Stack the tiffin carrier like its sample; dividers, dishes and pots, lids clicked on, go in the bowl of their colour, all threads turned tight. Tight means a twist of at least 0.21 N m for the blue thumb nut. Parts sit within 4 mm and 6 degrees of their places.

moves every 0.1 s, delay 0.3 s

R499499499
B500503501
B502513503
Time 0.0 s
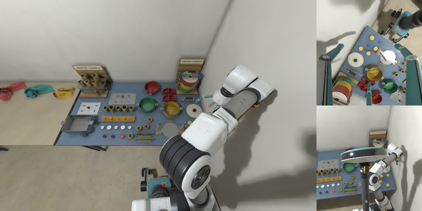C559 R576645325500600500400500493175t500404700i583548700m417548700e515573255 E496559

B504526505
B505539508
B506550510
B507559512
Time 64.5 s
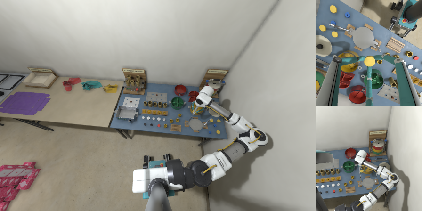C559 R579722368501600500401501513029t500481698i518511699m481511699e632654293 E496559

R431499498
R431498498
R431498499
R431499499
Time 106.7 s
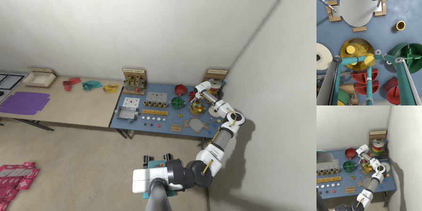C559 R601750407498600500430499571029t500481698i519512699m482511698e613656317 E496559

hold
hold
hold
hold
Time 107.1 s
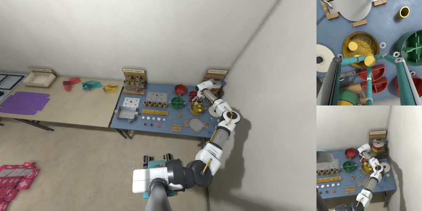C559 R605751410499600500435499576029t500481698i520512699m481511698e611657318 E496559

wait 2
R499508498
R499518498
R498528497500500501500
R498529498
R498525498
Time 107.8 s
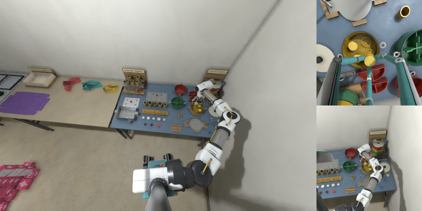C559 R605754410499600501435499576029t500481698i520512699m481511698e611659319 E496559

R499517498
R499511499
R499508498
hold
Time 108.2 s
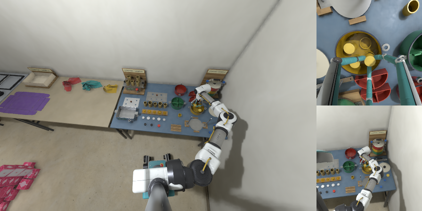C559 R605763409498600500435498576029t500481698i520512699m481511698e610663320 E496559

hold
hold
Rt500517495i477486491m521487492
Rt500506499i492495498m507496498
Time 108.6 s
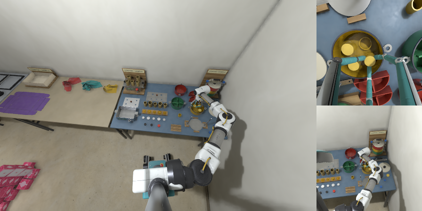C559 R605766409498600501435498576029t500481698i520512699m481511698e609664320 E496559

Rt500499500i500501500m499500500
Ri501501500m499501500
Rt500499500i501501500m499501500
Rt500498500i502501500m499501500
Ri502501500m498501500
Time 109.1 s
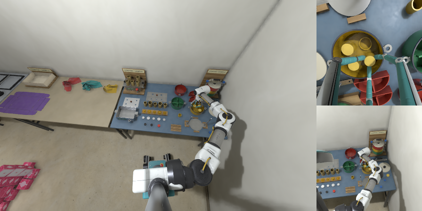C559 R605766409498600501435498576034t500479698i521513699m480512699e609664320 E496559

Ri502501500
Ri502501500m498501500
hold
R499498498i502501500m498501500
